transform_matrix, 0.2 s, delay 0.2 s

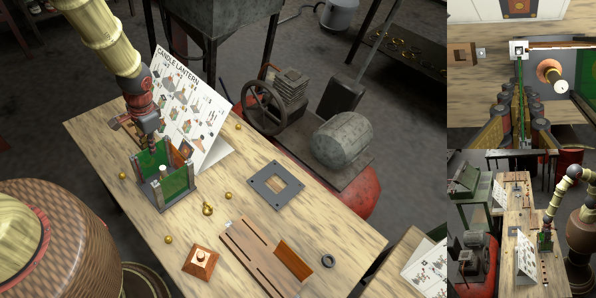R 447 52 160, 0 1 -100, -19 -98 0, 2. Camera 139 -424 863, 51 34 -79, 61 -79 6
matrix: 0.983 -0.186 -0.001 0.447 -0.186 -0.983 0.005 0.052 -0.002 -0.005 -1.000 0.160; gripper: 0.002

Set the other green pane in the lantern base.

matrix: 0.983 -0.185 0.004 0.447 -0.185 -0.983 0.003 0.052 0.003 -0.003 -1.000 0.161; gripper: 0.014
